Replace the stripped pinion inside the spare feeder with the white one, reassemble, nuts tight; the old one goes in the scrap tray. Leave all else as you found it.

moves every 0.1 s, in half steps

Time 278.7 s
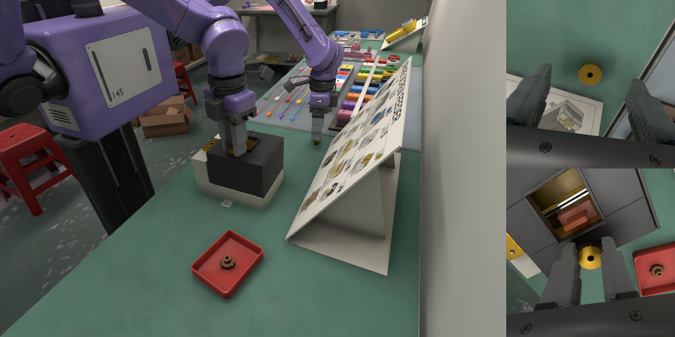C537 R486577374500600500572500431024e416478363 L543602432500600500527500596076e495501484

R500500500500402500509e500520444
R500500500500362500500
R500500498500348500500e502538414
R500500498500344500500
R500500500500342500500e502548418
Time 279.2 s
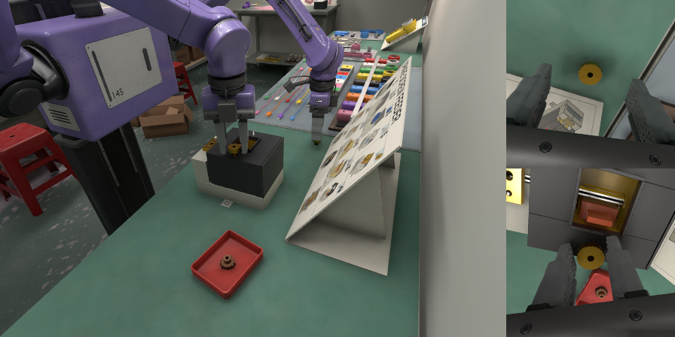C537 R486577374500600500600500508033e416483350 L543602432500600500527500596076e495501484

R500500500500342500500
R500500500500342500500e504556430
R500500498500342500500
R500500498500342500500e504560440
R500500500500342500500
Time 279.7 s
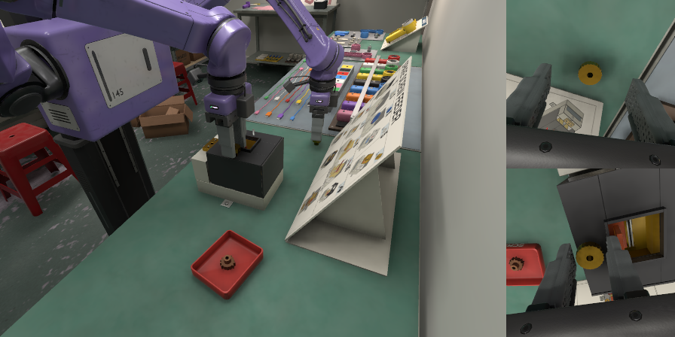C537 R486577374500600500538500593033e417494337 L543602432500600500527500596076e495501484

R500500500500342500500e507560452
R500500500500344500500
R500500500500344500500e505560460
R500500500500342500500
R500500500500342500500
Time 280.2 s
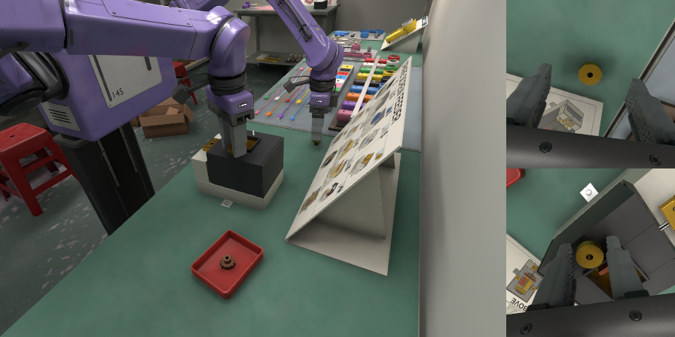C537 R486577374500600500435500576033e418505328 L543602432500600500527500596076e495501484

R500500498500342500500e505556474
R500500500500342500500
R500500500500342500500e507560478
R500500500500342500500
R500500500500342500500e508556484
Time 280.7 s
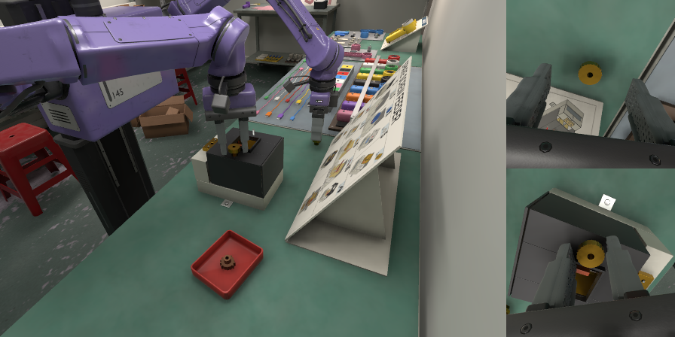C537 R486577374500600500403500476033e420516323 L543602432500600500527500596076e495501484

R500500500500342500500
R500500500500342500500e508556490
R500500500500342500500
R500500500500342500500
R500500500500350500500e508554496
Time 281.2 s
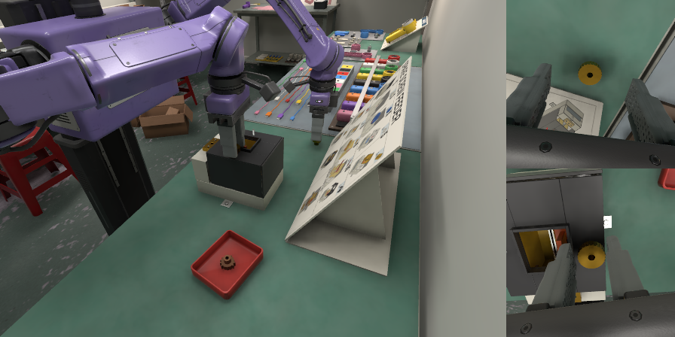C537 R486577374500600500477500403033e421527322 L543602432500600500527500596076e495501484

R500500500500390500500
hold
hold
hold
R500500500500498500500
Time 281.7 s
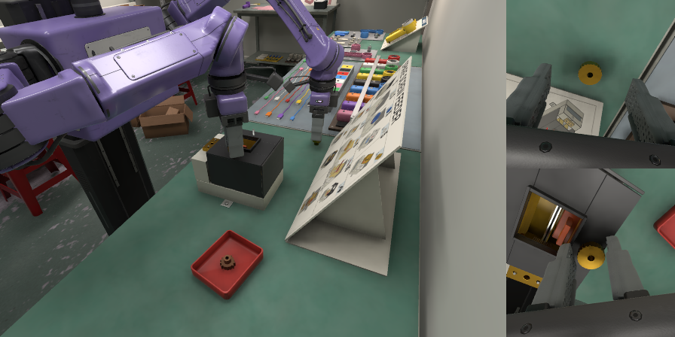C537 R486577374500600500525500403033e422532321 L543602432500600500527500596076e495501484

hold
hold
hold
R500500500500500500467 L500500500500500500462
hold
hold
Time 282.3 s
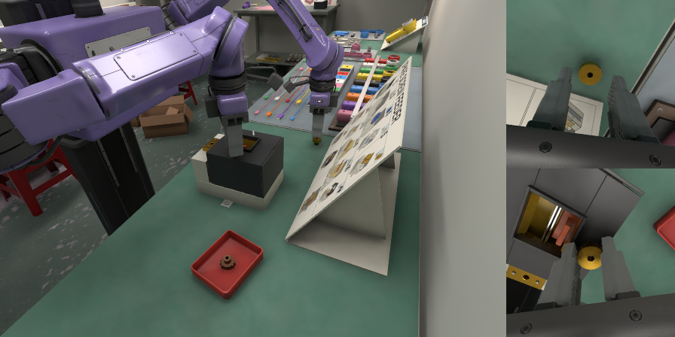C537 R487577374500600500525500403024e422532321 L543602432500600500527500596038e495501483

hold
R498500500500526500500 L500510500
R498500500500574500500 L500526500
R498500500500618500500e494460502 L500540500
R498500500500644500500 L500542500
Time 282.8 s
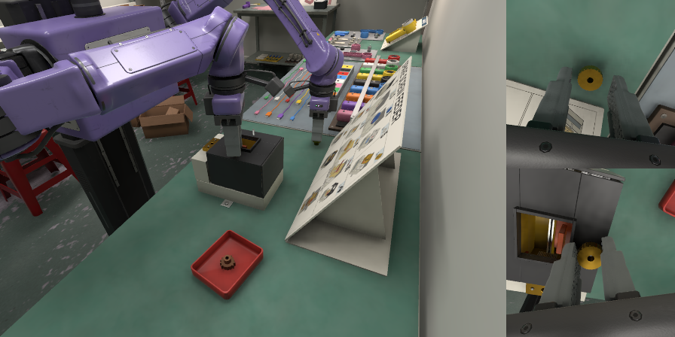C537 R487577374500600500485500401024e422529321 L543606432500600500527500596038e496502483

R498500502500654500500 L500534500
R498500502500658500500e492448508 L500520500
R498500502500658500500
R500500502500660500500e494452512
R500500502500658500500
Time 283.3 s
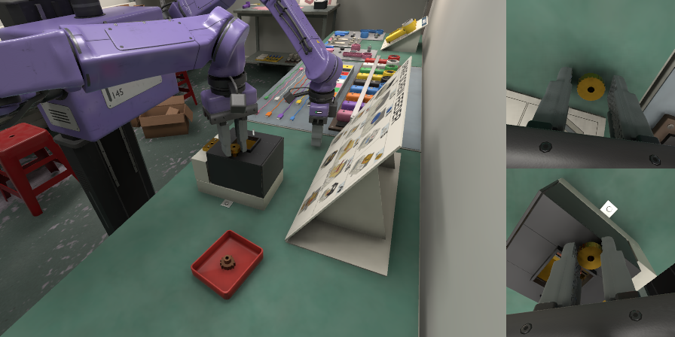C537 R486577374500600500405500468024e420518323 L543610432500600500527500596038e497505481

R500500502500658500500e492448516
R500500502500658500500
R500500502500660500500e493448522
R500500502500660500500
R502500502500658500500e495446528
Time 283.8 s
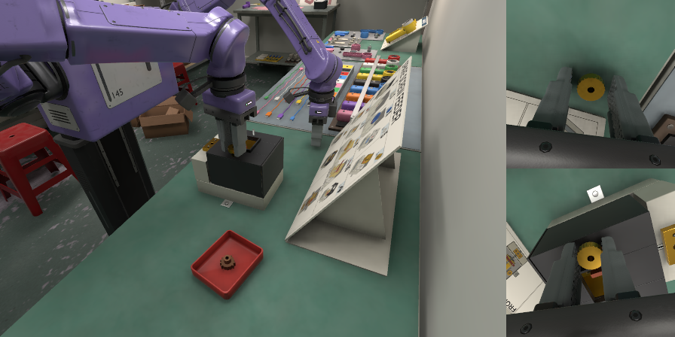C537 R486578374500600500428500570024e418507327 L543610432501600500527500596038e497505481

R502500502500658500500
R502500502500658500500e495444536
R502500502500660500500
R502500502500658500500e495444546
R502500502500658500500
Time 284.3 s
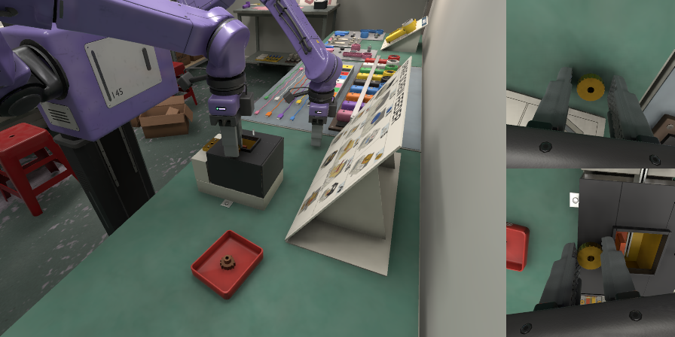C537 R486578374500600500530500596024e417496334 L543610432501600500527500596038e497505481

R502500500500658500500e496446556
R502500500500658500500
R502500500500658500500e498450566
R502500500500660500500
R502500500500660500500e500454578
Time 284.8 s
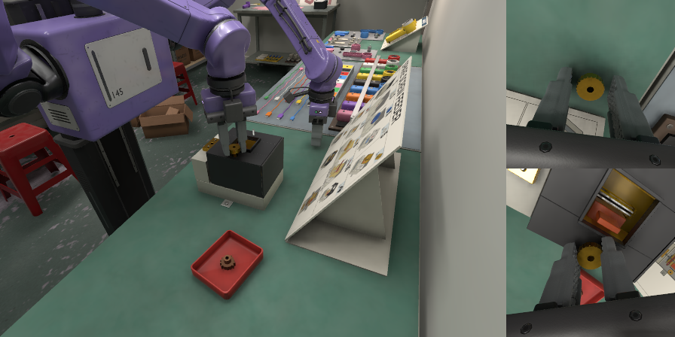C537 R486578374500600501599500517024e416485347 L543610432501600500527500596038e497505481

R502500500498658502500
R500500500498658502500e500464584
R500500500498632502500
R500500500500586500500
hold
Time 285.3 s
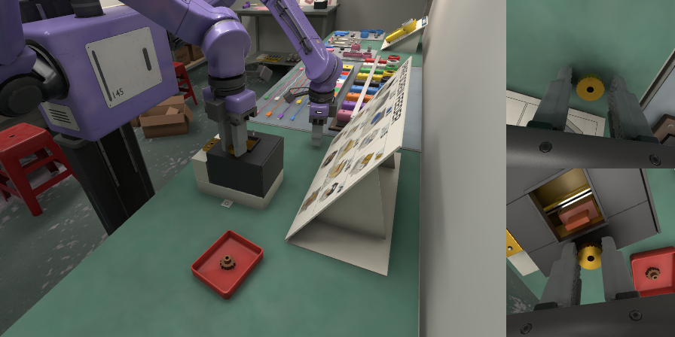C537 R486578374500600500575500433024e416478362 L543610432500600500527500596038e497505481

hold
hold
R500500500500500500500
R500500500500500500536 L500500500500500502462
hold
